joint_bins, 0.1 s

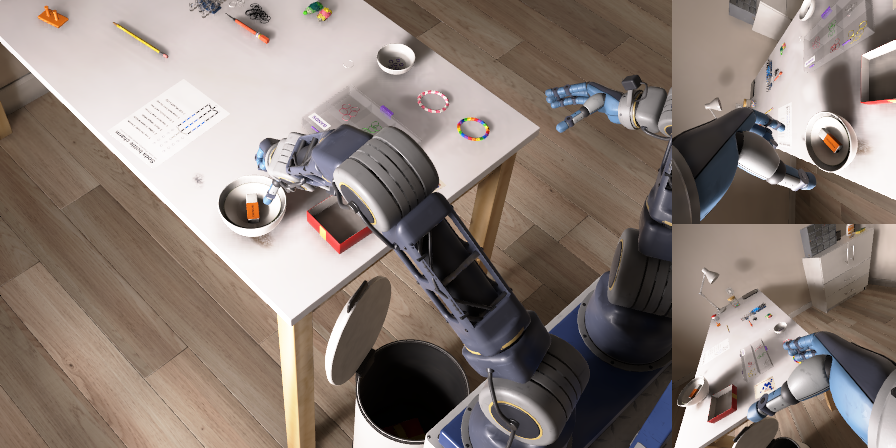R joints 58 18 -3 142 95 59 -70, 527 -319 1020, 54 74 -40, 72 -66 -24, 81, tips 13 -10 103, 18 89 104, 3 90 105, -11 90 102. L joints 15 39 21 103 27 -4 -76, 803 101 929, 26 27 -93, -78 63 -3, 48, tips 12 2 104, 13 -80 106, 6 -37 62, -9 -34 55. Torso joints 526. Camera -40 730 2226, 43 -40 -81, -68 -74 1

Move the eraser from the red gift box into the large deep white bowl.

done
